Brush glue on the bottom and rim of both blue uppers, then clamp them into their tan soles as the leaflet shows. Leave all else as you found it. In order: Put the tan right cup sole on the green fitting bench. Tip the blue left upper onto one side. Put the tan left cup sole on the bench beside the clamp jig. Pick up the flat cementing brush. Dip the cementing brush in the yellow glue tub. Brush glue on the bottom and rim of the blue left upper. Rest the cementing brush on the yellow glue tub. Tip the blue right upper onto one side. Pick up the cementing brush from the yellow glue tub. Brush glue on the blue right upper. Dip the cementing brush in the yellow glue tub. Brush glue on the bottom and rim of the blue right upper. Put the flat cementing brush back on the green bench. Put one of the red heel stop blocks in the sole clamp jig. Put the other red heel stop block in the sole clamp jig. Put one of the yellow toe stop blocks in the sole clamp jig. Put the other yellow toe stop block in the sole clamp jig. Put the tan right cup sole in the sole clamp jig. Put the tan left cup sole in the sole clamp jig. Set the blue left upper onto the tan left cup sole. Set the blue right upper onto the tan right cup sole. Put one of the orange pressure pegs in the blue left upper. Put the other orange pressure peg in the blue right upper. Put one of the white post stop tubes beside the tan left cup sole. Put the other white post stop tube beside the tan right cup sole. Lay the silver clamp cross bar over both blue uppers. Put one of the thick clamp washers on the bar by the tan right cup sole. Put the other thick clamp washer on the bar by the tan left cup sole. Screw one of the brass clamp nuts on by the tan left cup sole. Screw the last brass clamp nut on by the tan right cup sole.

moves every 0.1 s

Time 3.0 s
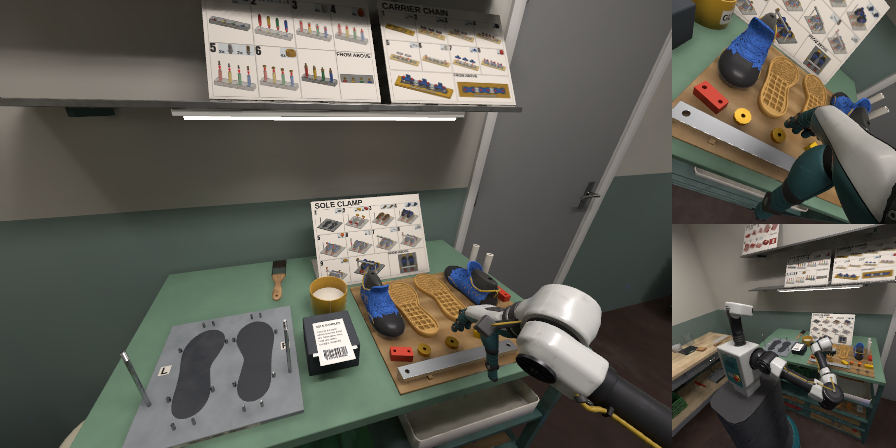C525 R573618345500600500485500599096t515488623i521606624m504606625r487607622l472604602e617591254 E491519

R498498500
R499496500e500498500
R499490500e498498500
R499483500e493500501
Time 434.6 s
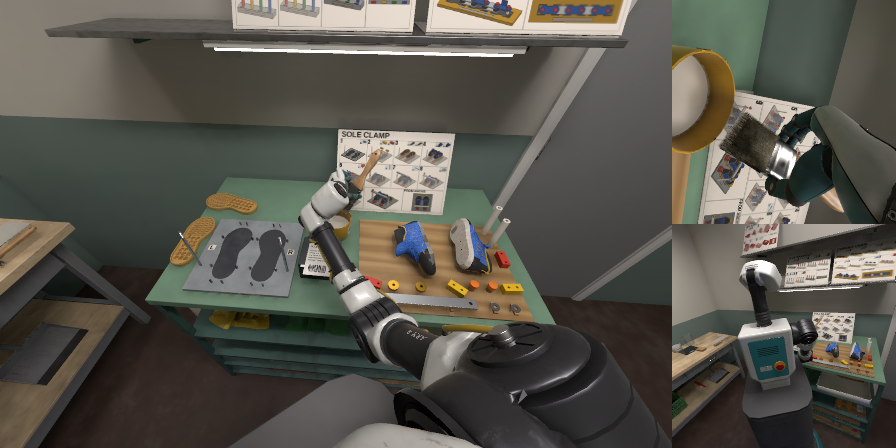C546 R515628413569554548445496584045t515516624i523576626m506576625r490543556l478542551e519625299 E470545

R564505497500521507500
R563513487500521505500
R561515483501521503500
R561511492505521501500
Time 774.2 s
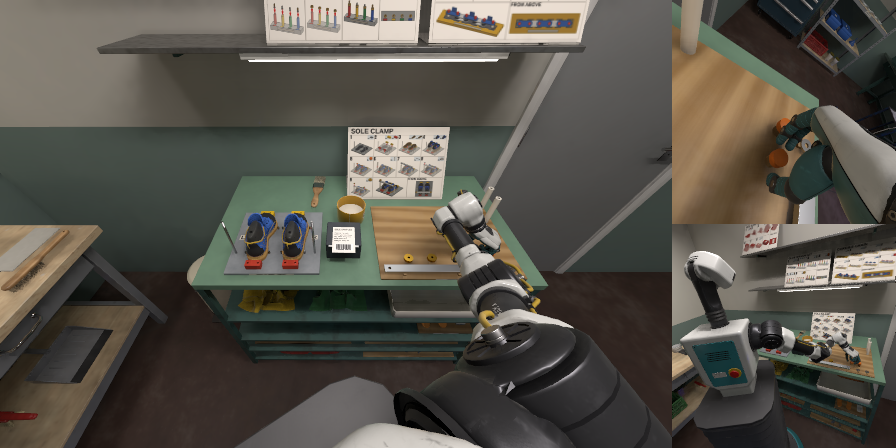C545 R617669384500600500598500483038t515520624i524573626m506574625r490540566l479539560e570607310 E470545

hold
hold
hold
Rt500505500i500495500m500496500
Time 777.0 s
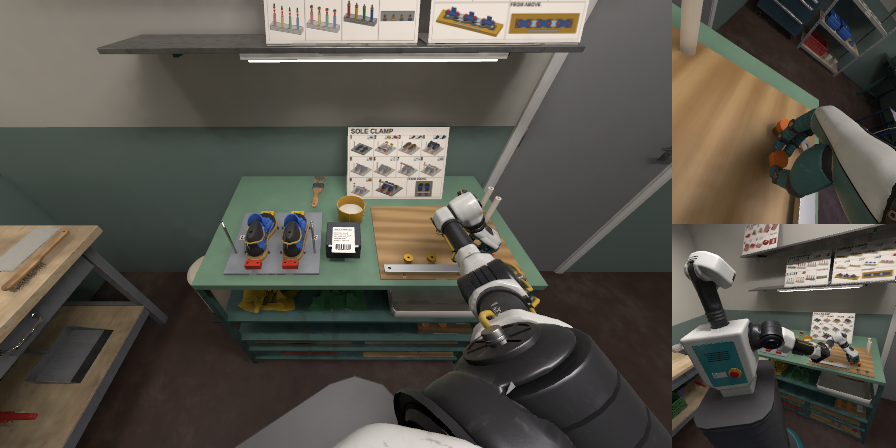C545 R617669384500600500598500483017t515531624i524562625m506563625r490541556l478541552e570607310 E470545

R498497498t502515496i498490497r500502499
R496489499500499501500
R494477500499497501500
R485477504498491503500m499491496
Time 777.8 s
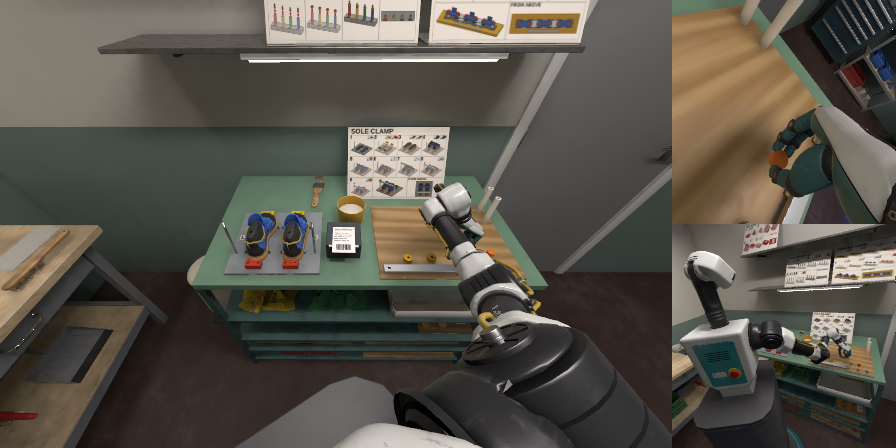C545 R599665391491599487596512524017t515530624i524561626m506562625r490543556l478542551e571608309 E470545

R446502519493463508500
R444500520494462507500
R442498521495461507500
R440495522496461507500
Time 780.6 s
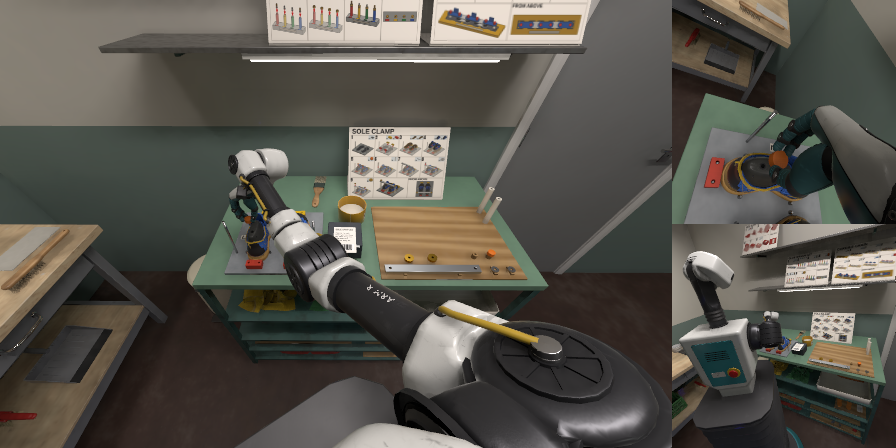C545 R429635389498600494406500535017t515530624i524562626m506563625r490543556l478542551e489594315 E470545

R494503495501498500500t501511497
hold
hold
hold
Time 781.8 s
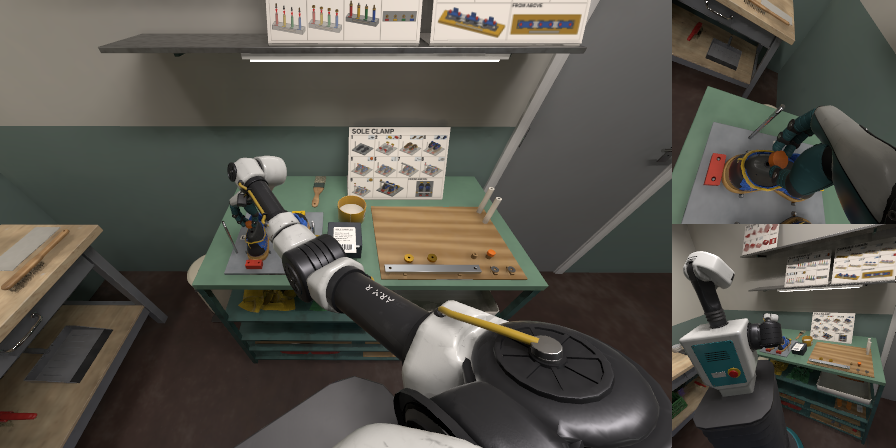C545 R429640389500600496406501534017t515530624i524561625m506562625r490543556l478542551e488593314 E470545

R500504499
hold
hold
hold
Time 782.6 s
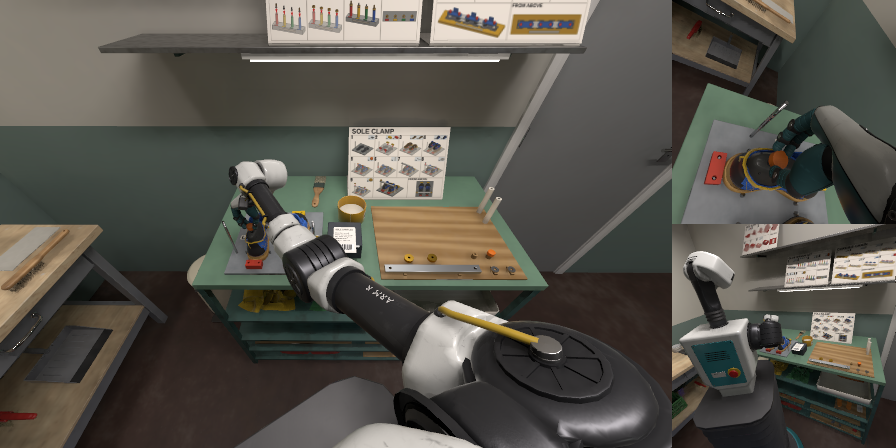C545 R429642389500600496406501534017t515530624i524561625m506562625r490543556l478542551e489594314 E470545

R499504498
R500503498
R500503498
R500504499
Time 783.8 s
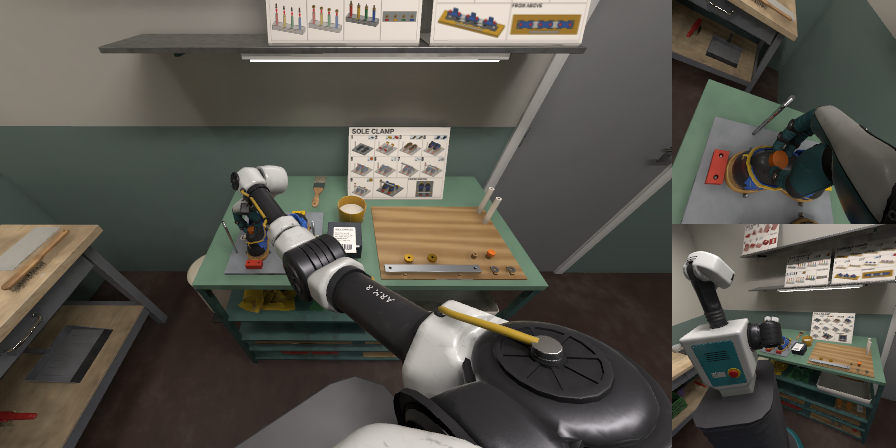C545 R429646389500600496406501534018t515529624i524562626m506563625r490543556l478542551e489593315 E470545

Rt500496500i500504500m500504500
Rt500492500i500511500m500510500r500499502l500499501
Rr500497503l500499503
Rt500496500m500507500r500498506l500499503
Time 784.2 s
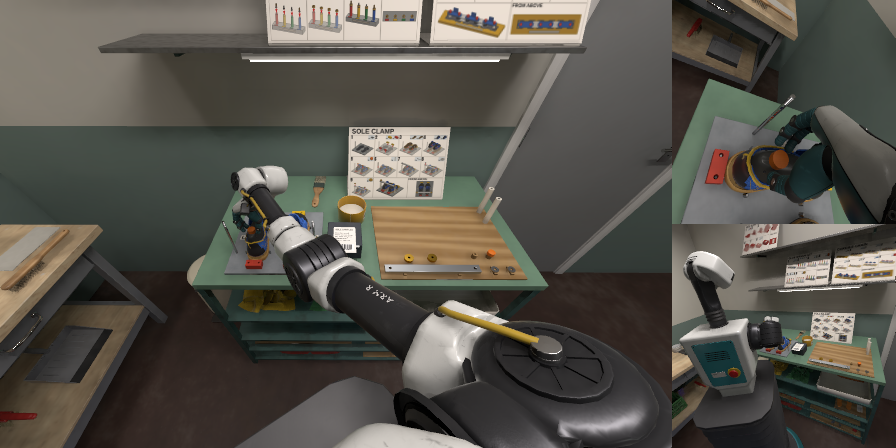C545 R429646389500600496406501534035t515521624i524572626m506572625r490541558l478541553e489594315 E470545

Ri499501500m500501500r500499504l501499506
R502490499500501500500l501499505
R505477499500502499500r500500502
R518474500499507499500r500500502
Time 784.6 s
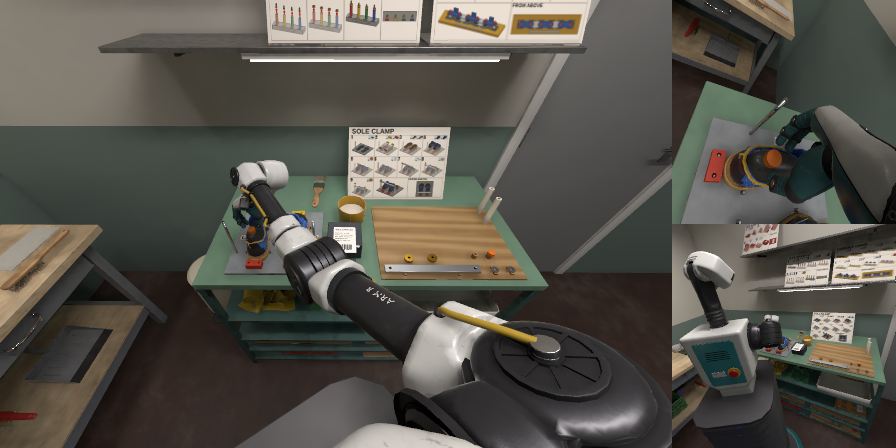C545 R431641389500600496407502536036t515521624i524572626m506572625r490540562l479540558e489595314 E470545

R538482500497514498500r500500502l500500501
R556493500496520497500r500500502
R564497499496523497500r500500502l500499501
R567499497496525497500r500500502
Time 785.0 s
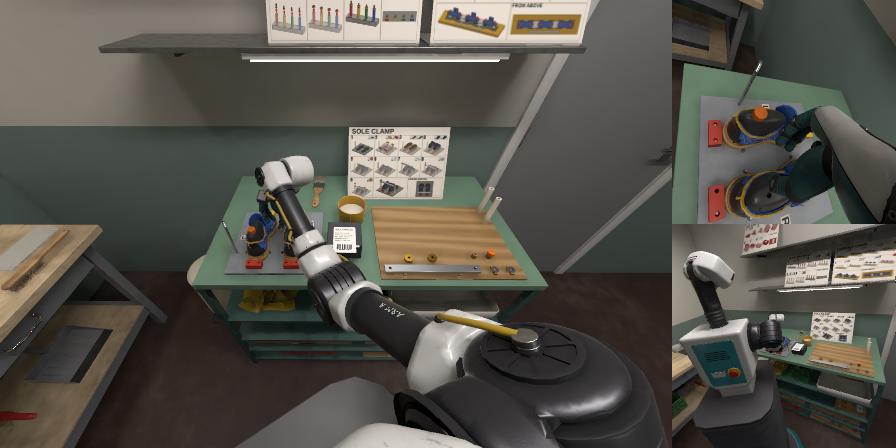C545 R454638389501600491421507561036t515521624i523572626m506572625r490540565l479539559e499608310 E470545

R567499495497525497500
R566500494497525498500
R567501495498525498500
R568502496499525498500
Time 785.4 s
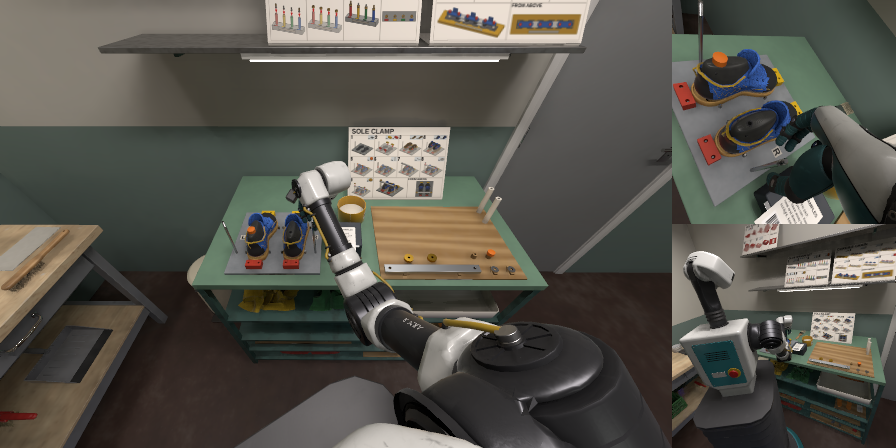C545 R481638388499599488448510585036t515521624i523572626m506572625r490540566l479539560e516620306 E470545

R567503497499525498500
R568505498499525499500
R566505499499524499500
R566505500499524498500
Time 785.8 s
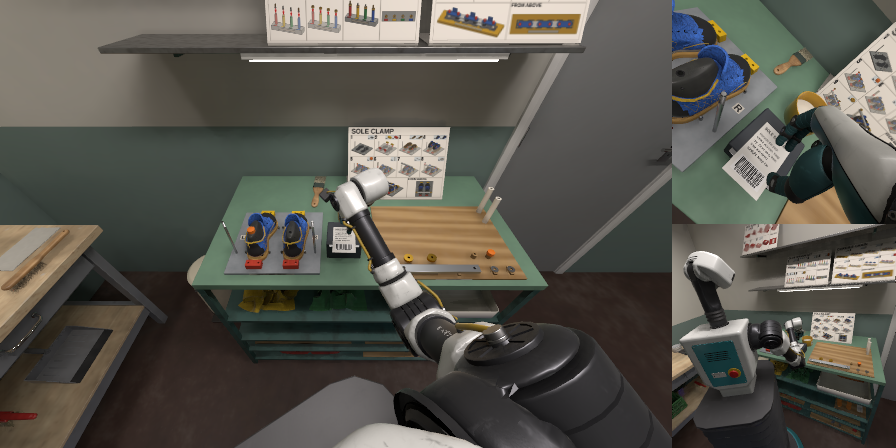C545 R509641388496599487482512598036t515521624i523572626m506572625r490540566l479539560e539624303 E470545

R565504500499524498500
R565505500499524498500
R566505499499524497500
R566505499499525497500
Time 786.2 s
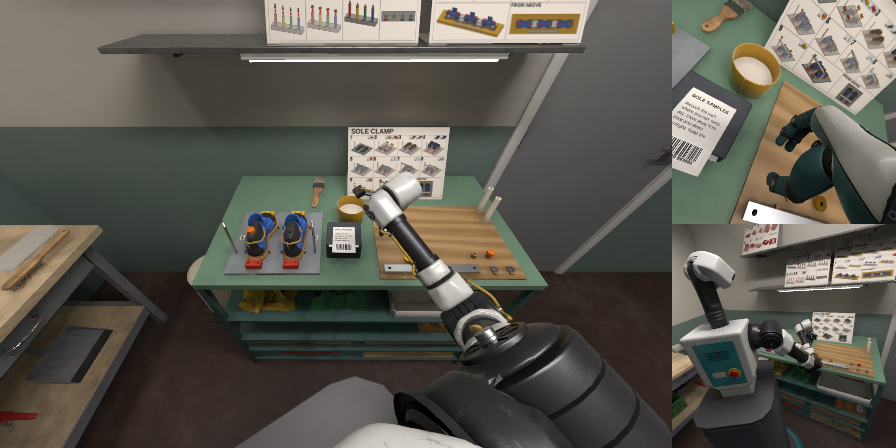C545 R537644388495599487517513598036t515521624i523572626m506572625r490540566l479539560e563620300 E470545

R566504499499525496500
R566503498498525496500
R566503498499526495500
R565502498500526495500
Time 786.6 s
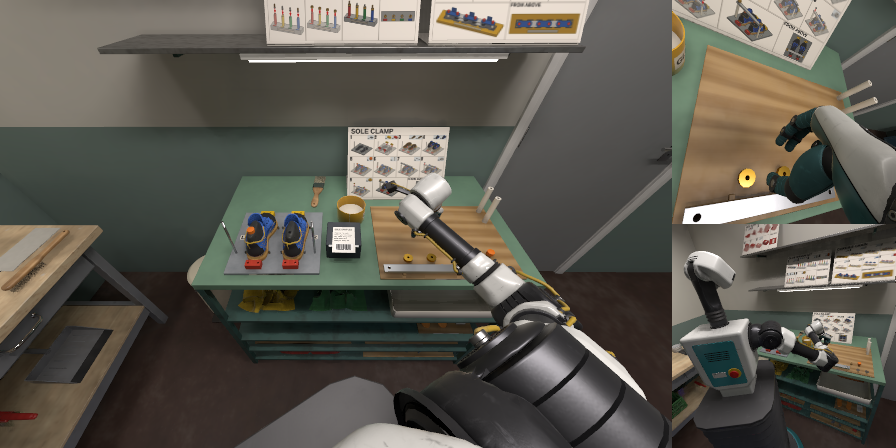C545 R565646388496599488552513584036t515521624i523572626m506572625r490540566l479539560e582608298 E470545

R565503498500526495500
R565502498501526495500
R566503498502526496500
R565502497502525496500
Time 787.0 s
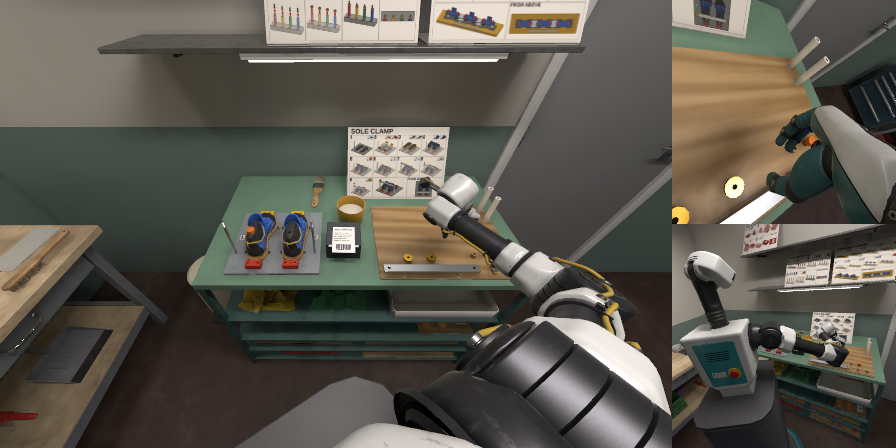C545 R592648387497600490580508559036t515521624i523572626m506572625r490540566l479539560e593596297 E470545

R565502496503524496500
R565503494504523497500
R564503491504522498500
R559501490504520498500
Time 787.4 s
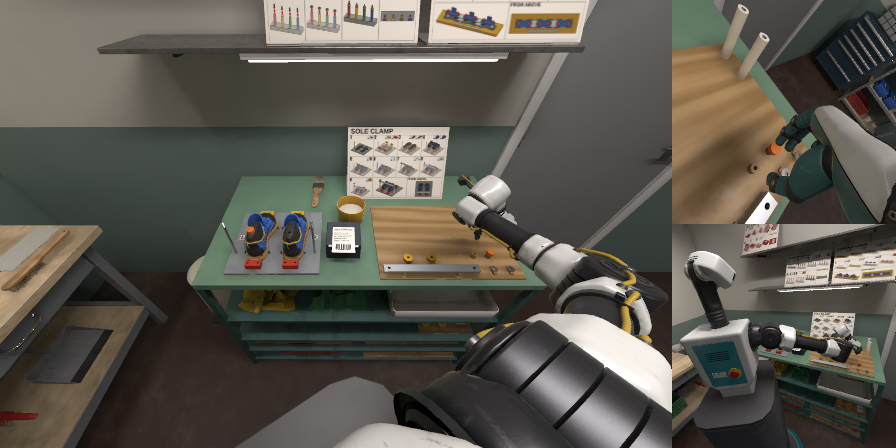C545 R620650385498600496595503530036t515521624i523572626m506572625r490540566l479539560e597588297 E470545

R546499491504516498500
R530499492503511498500
R514498494
R503498497
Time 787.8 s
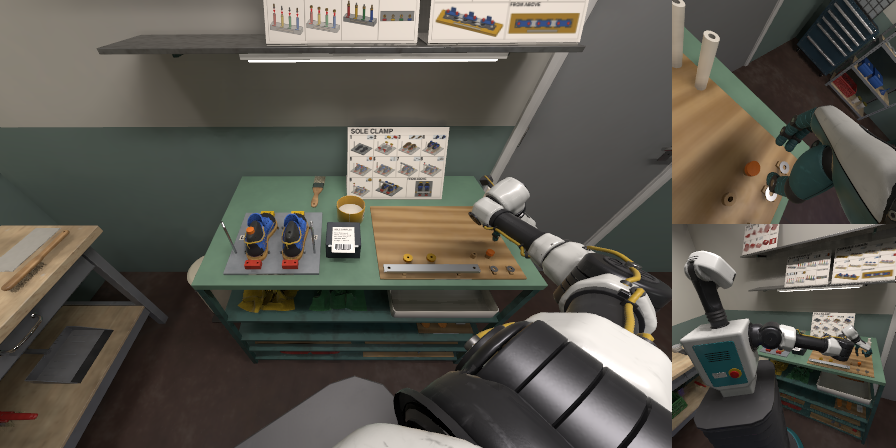C545 R631650383499600500598501518036t515521624i523572626m506572625r490540566l479539560e598586298 E470545

R498497498500500499500
R498498498
R499499498t500499500i500502500m500502500
R498509499
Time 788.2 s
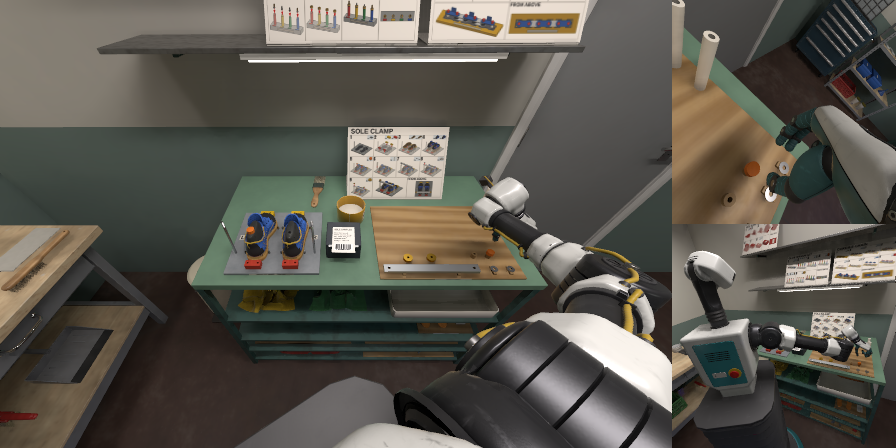C545 R631651383500600500598500518037t515521624i523573626m506573625r490540566l479539560e598587298 E470545

R497521500
R496530500
R496531500
R496529499
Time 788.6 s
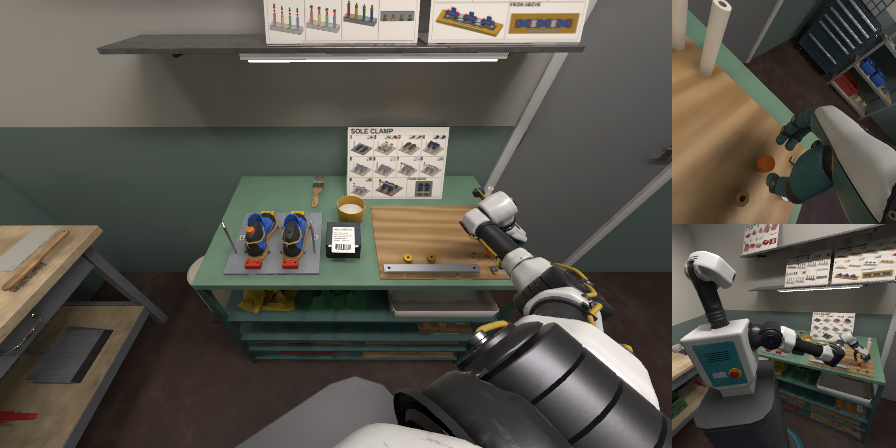C545 R630663384500600499598501518038t515520624i524574626m506574625r490540566l479539560e589599300 E470545

R497524499
R498515498
hold
hold
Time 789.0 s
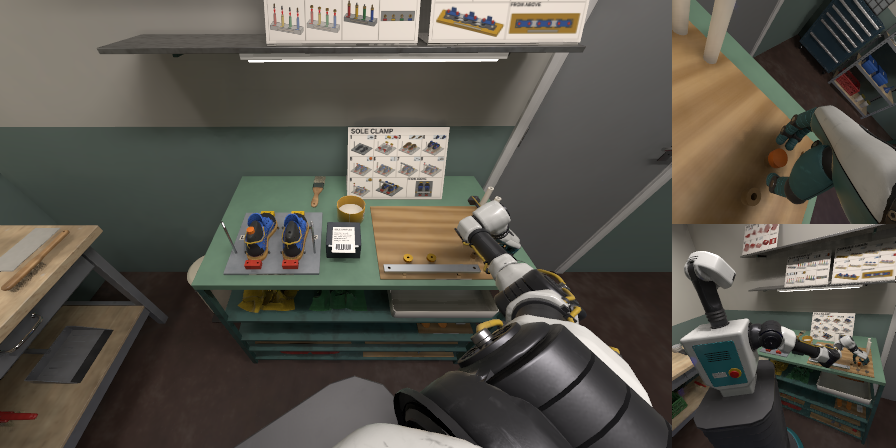C545 R630669384500600499598500518038t515520624i524574626m506574625r490540566l479539560e583604301 E470545

R500497499
hold
hold
Rt500505500i500495500m500495500
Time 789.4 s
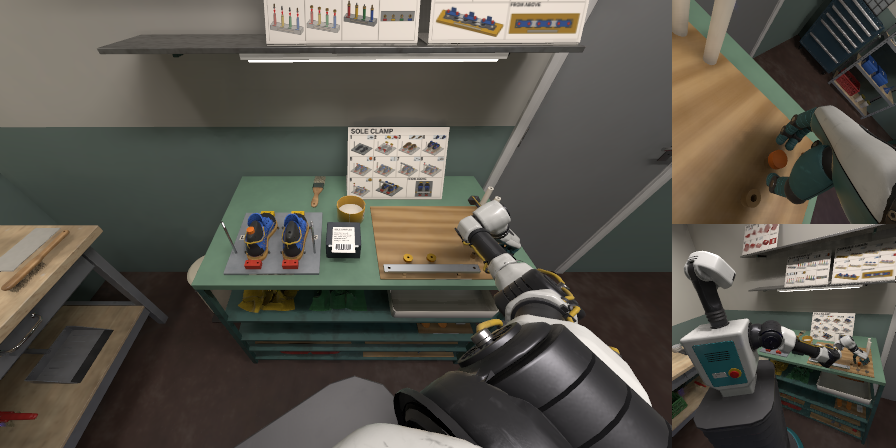C545 R630669384500600500598500518038t515521624i524574626m506574625r490540566l479539560e583604302 E470545

hold
Ri500494500m500495500
Rt500504500i500494500m500495500
Ri500494500m500495500
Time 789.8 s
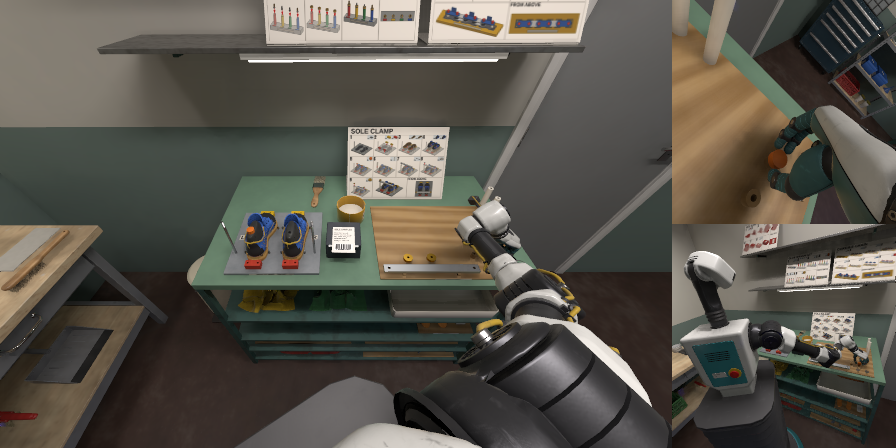C545 R630669384500600500598500518025t515526624i524566626m506567625r490540566l479539560e583604302 E470545

Rt500503500i500494500m500495500
Rt500504500i500494500m500495500
Ri500496500m500495500
Rt500499500i500499499m500495500
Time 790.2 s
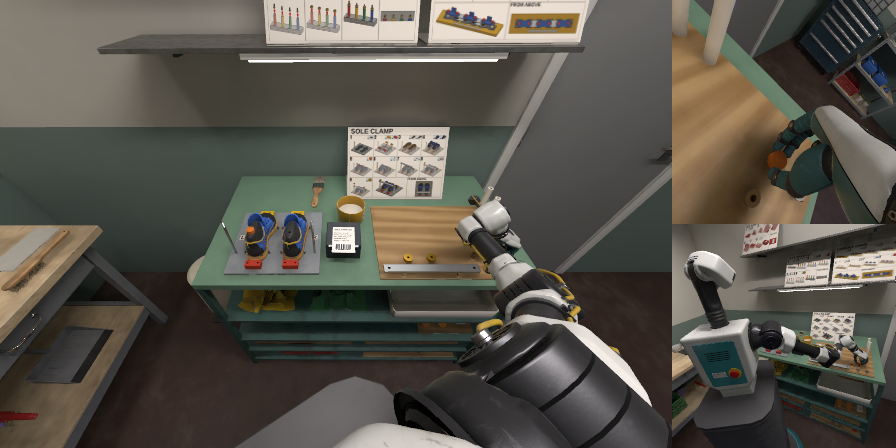C545 R630669384500600500598500518019t515528625i524562626m506562626r490540566l479539560e583604302 E470545

Rt500502500i500496499m500499500
Rt501509498i499493498m500497498r500500499l500501499
R498498498t501515496i499492498m500496497r500500497l501500497
Rl501501497
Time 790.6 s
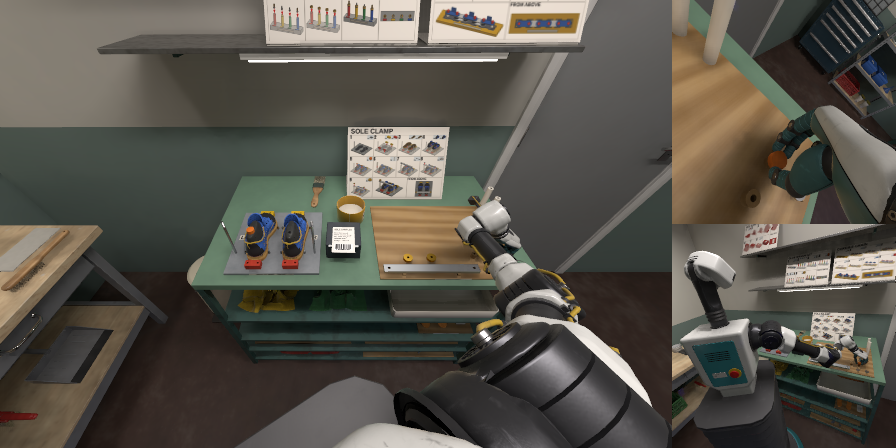C545 R630669384500600500598500518017t515529624i524561626m506561625r490540564l479539558e583604302 E470545

Ri498491497m500495498r500500497
Rm500494498r500500497l501500497
Rt502513496l500500498
Rt502514496r500500497l500500498
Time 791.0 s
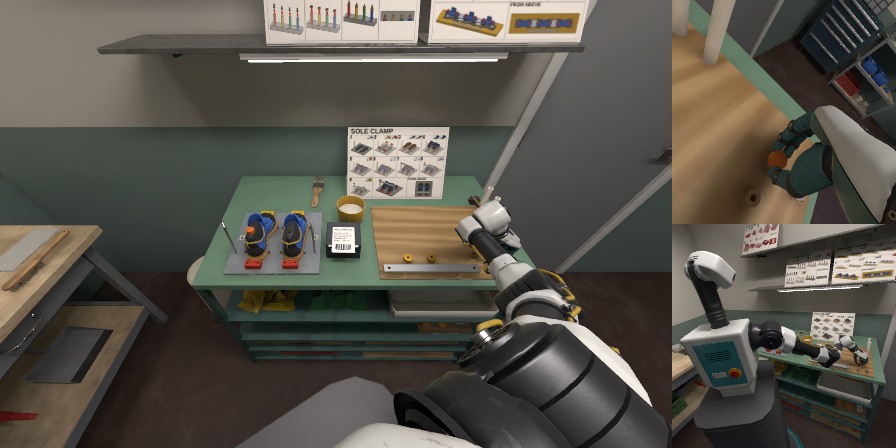C545 R630669384500600500598500518017t515529624i524561626m507561625r490540561l479540555e583604301 E470545

Ri498490497r500500497l500500498
Rm499493497l500501498
Rt502515496r500501498l500501498
Rl500501498
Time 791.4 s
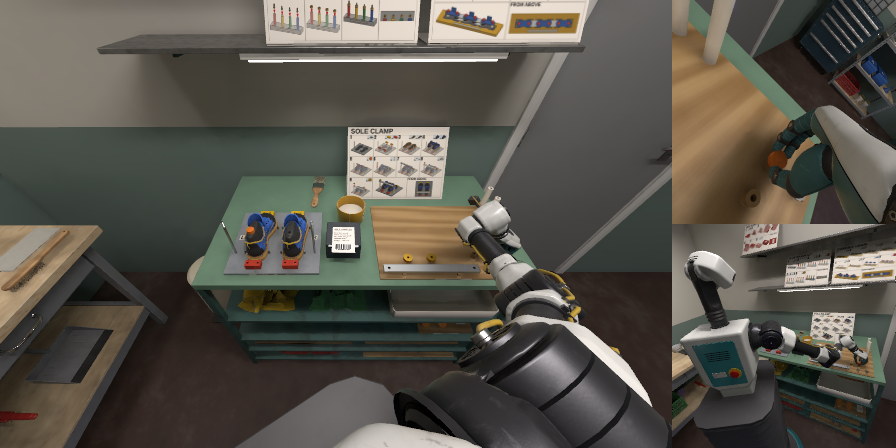C545 R630669384500600500598500518016t515529624i524561626m506561625r491541558l479541552e583604301 E470545

Rr499501499
Rt502516496i498489497r499501499l500501499
hold
Rt502516495r500501499
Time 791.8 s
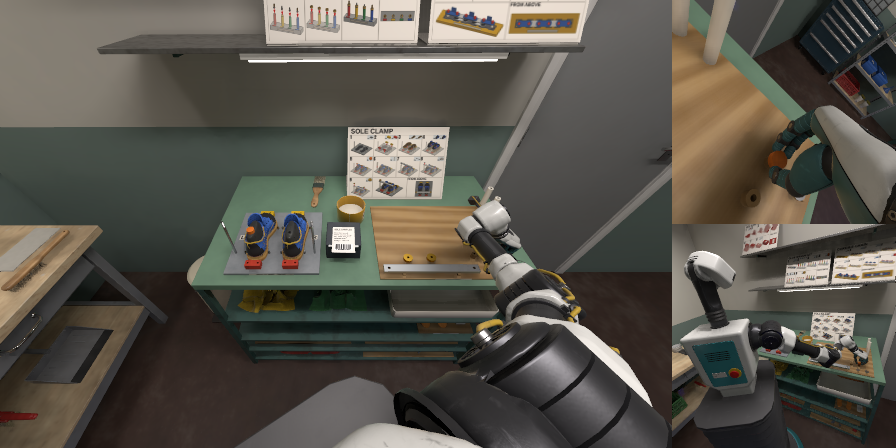C545 R630669384500600500598500518016t515530624i524561626m506561625r490542557l478542551e583604302 E470545

R498497498t502517495i498489496m500493497r500501499
hold
Ri498488496r500501499
hold
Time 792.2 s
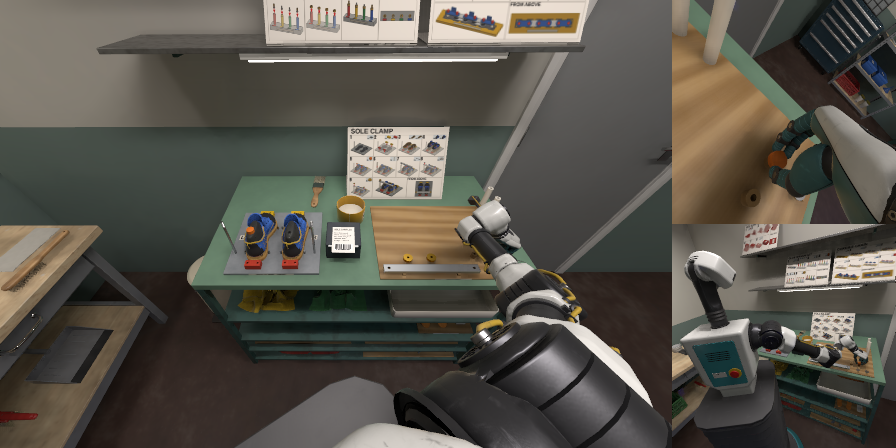C545 R630669384500600500598500518016t515530624i525561626m506561625r490543556l478542551e583603301 E470545

hold
R495484500500499500500
R489472503498498500500
R470473511494492501500
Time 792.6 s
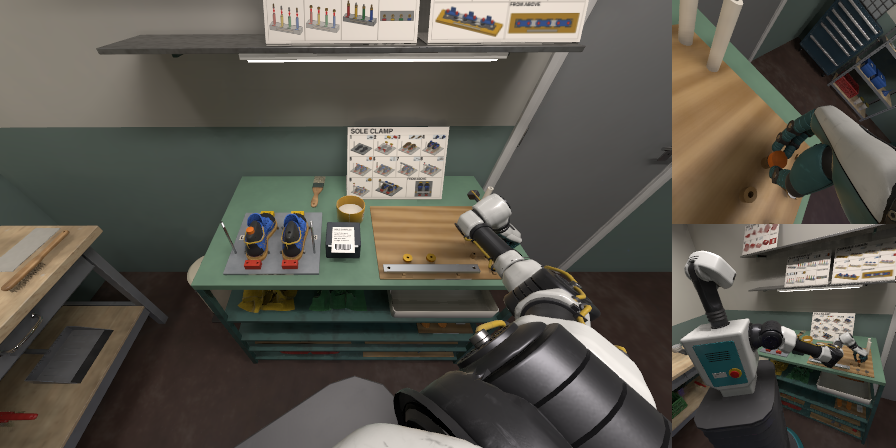C545 R627663385500600498598500520016t515530624i525561626m506561625r490543556l478542551e586601301 E470545

R451481518490487501500
R440487522489484501500
R437487521491482500500
R437487517493481500500
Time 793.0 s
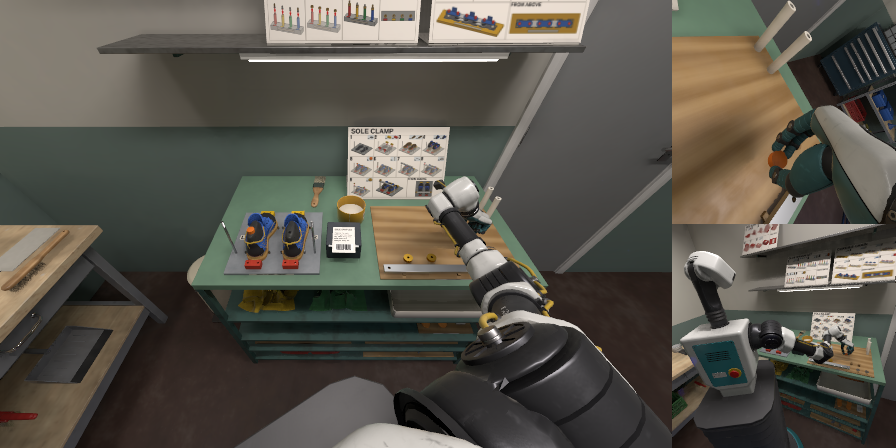C545 R603657393502599484590505543016t515530624i525561626m506561625r490543556l478542551e575606307 E470545

R437486513495480500500
R436487508497479500500
R435488504498479500500
R435489500499479501500
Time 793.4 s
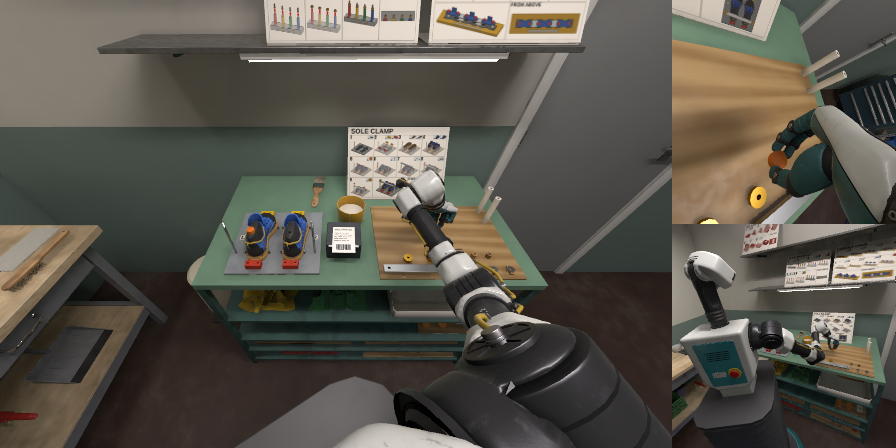C545 R576653397507598481574508567016t515530624i525561626m506561625r490543556l478542551e564612309 E470545

R435489498499478501500
R436489496500478501500
R435487497500478501500
R435484500500477501500
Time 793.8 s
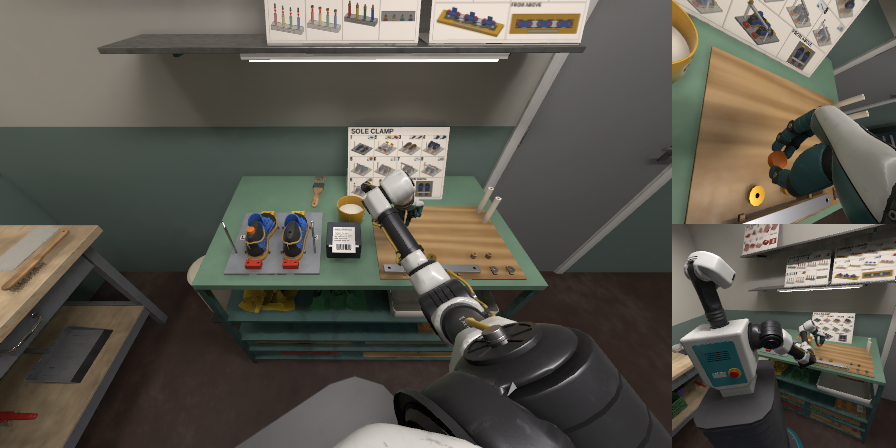C545 R550648396512598484549508587016t515530624i525561626m506561625r490543556l478542551e553619307 E470545

R437482503499477500500
R437480507498477500500
R437479509497477501500
R437479509497475502500
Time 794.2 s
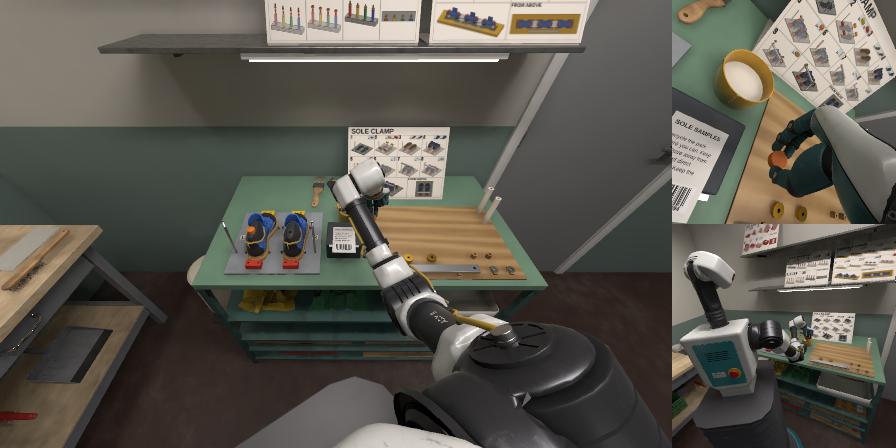C545 R524640400517597486517512598016t515530624i525561626m506561625r490543556l478542551e534619310 E470545

R438480507497474502500t503517495
R438483504497474503500
R437485500498473504500
R436488494498471507500
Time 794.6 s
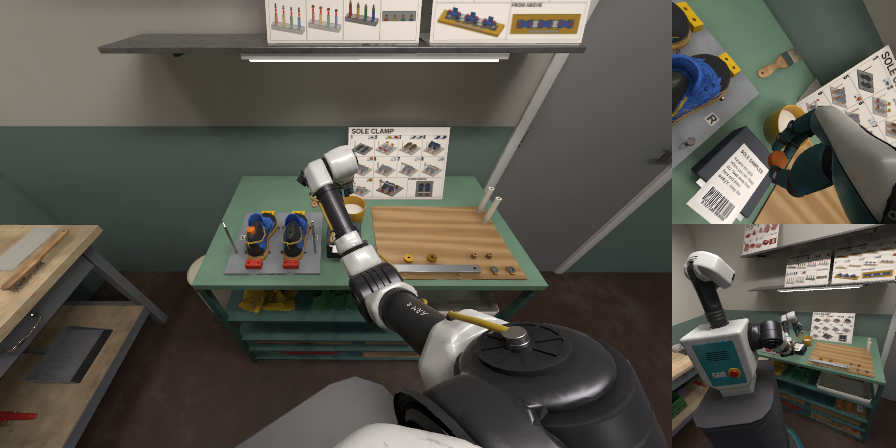C545 R498634401518598488478516596016t515530624i525561626m506561625r490543556l478542551e518614313 E470545

R437491489499471509500
R439494483500472510500
R441495479501473512500
R446496477501475512500
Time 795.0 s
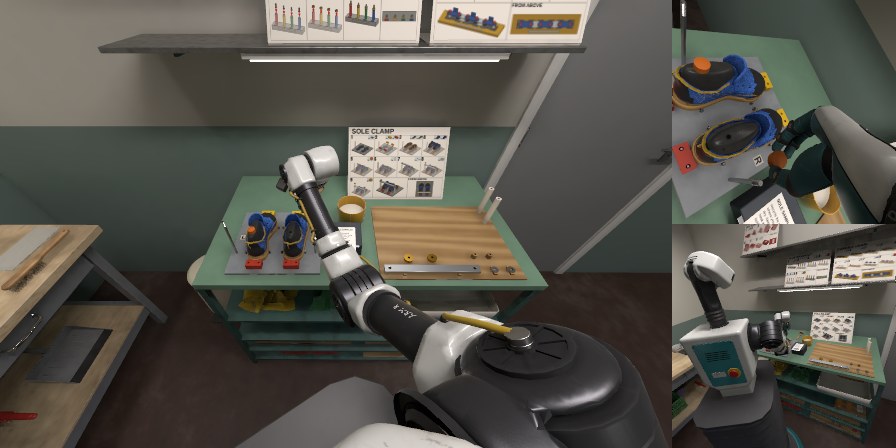C545 R473632395507600494440509579016t515530624i525561626m506561625r490543556l478542551e509612311 E470545

R453497477501478512500
R466502481501484509500i497487496m500493498
R480508488501490506500
R491507494
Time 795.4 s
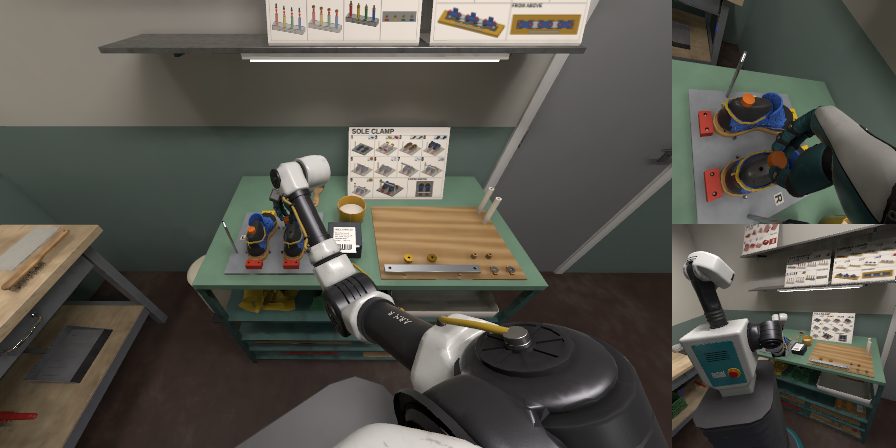C545 R460634389497600496424501565016t515530624i525560626m506560625r490543556l478542551e505614308 E470545

R498502497500499502500
hold
hold
hold
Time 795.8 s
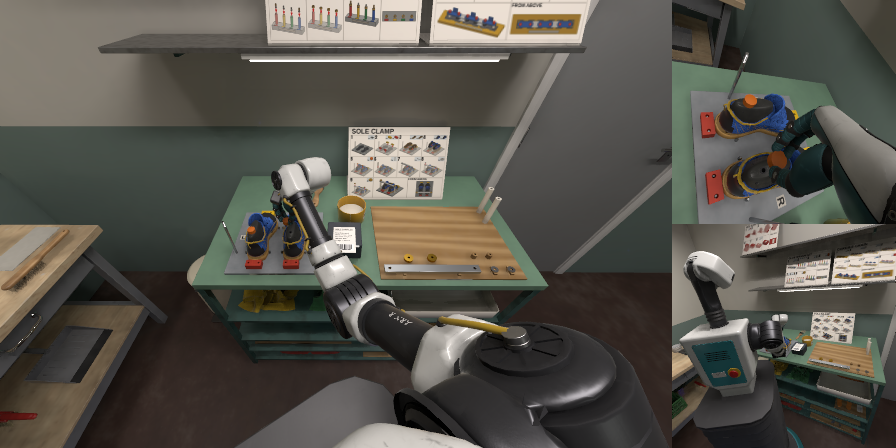C545 R459635389496600495424500564016t515530624i525560626m506560625r490543556l478542551e506615307 E470545

hold
hold
R501499499
hold
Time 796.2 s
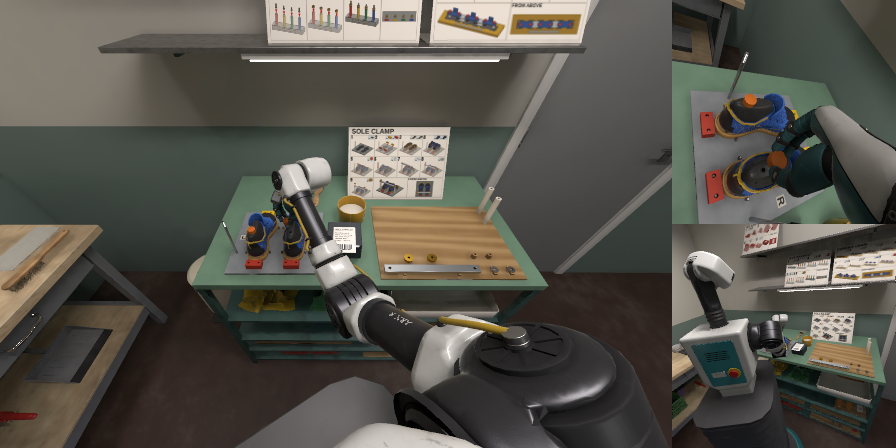C545 R460635389496600495424500565016t515530624i525560626m506560625r490543556l478542551e506615307 E470545

hold
hold
R501504499501500500500
R503511499
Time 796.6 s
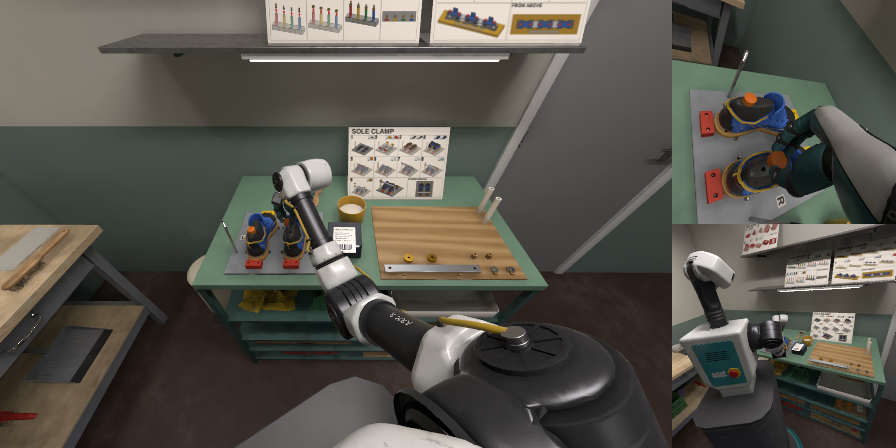C545 R460637389496600496424500565016t515530624i525560626m506560625r490543556l478542551e506615307 E470545

R503513499501500500500
R501510499
hold
hold
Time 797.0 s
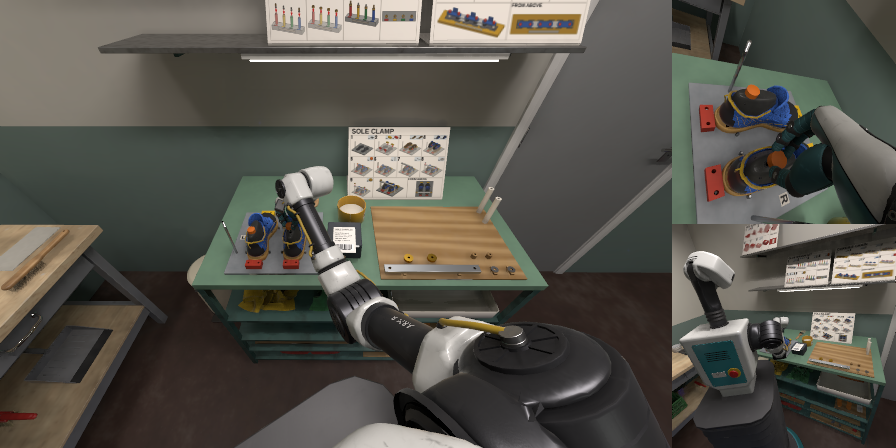C545 R461641389496600496424499565016t515530624i525560626m506560625r490543556l478542551e507617306 E470545

hold
R500498499t504518494i497487495m500494497
hold
R500500499
